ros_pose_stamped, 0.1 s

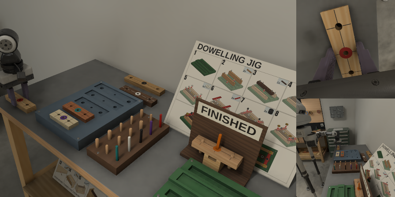R 539 155 -7, 0 0 -100, -100 10 0, 37. Base. Camera 43 -670 571, 73 43 -54, 53 -84 5
pose: {position: {x: 0.5390, y: 0.1545, z: -0.0068}, orientation: {x: 0.671, y: -0.741, z: -0.002, w: 0.001}}
gripper: {position: 0.0367}
base: {forward: 0.0000, left: 0.0000, turn_left: 0.000}

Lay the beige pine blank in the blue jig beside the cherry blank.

pose: {position: {x: 0.5393, y: 0.1539, z: -0.0003}, orientation: {x: 0.671, y: -0.741, z: -0.002, w: 0.001}}
gripper: {position: 0.0267}
base: {forward: -0.0002, left: 0.0000, turn_left: 0.000}
